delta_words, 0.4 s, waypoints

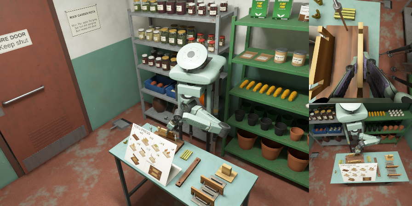R -7 1210 1475, -37 88 29, 60 -1 80, 11. Base. Camera 2105, -5 53 85, 100 10 0

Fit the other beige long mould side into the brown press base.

R down 14 tipaway 0 close 11 B500500500
